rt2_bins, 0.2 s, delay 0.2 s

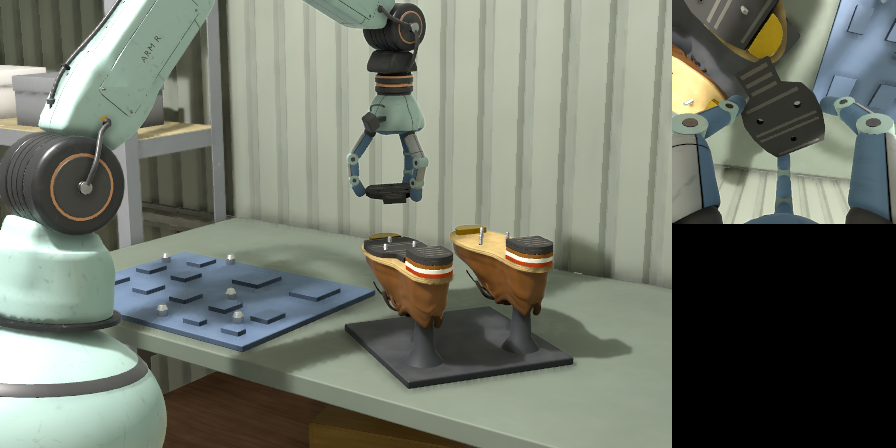R 515 -122 993, 0 0 -100, 34 94 0, 92, tips 0 -56 147, 46 26 147, -46 26 147. Base. Camera -780 -982 1295, 78 59 -23, 60 -80 -1

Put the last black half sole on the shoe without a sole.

0 130 98 127 127 128 146 120 128 128 128 128 128 128 128 128 128 128 128 128
